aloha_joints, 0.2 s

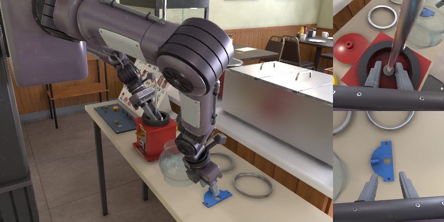R joints 72 69 -124 109 -16 -31 -74, 411 -302 67, 41 4 -91, 10 -100 0, 41. L joints 34 57 -68 113 -32 -19 -125, 428 74 150, 33 -56 -76, -86 -50 0, 27. Torso joints 876. Base. Camera -65 -845 618, 47 79 -39, 86 -50 1
[0.585, 0.992, -1.191, 1.981, -0.563, -0.331, -2.178, 0.25, 1.249, 1.208, -2.169, 1.911, -0.285, -0.536, -1.293, 0.37, 0.876, 0.000, 0.000, 0.000]

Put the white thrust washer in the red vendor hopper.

[0.587, 1.004, -1.187, 1.995, -0.569, -0.332, -2.171, 0.25, 1.249, 1.208, -2.169, 1.911, -0.285, -0.536, -1.293, 0.37, 0.876, 0.000, 0.000, -0.001]
